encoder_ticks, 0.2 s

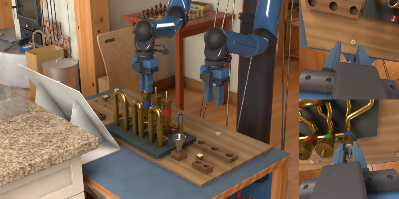R joints -25 27 74 0 -101 23, 548 1 178, 0 0 -100, 4 -100 0, 19. L joints 6 4 106 0 -110 -6, 450 252 174, 0 0 -100, 0 -100 0, 35. Torso joints 750. Base. Camera 1668 1336 829, -60 -71 -37, -75 66 -3
1765,2355,2889,2048,897,2305,19,2113,2088,3259,2049,800,1984,35,750,0,0,2048

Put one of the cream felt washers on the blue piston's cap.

1765,2355,2889,2048,898,2305,29,2106,2065,3257,2049,825,1990,35,750,0,0,2048
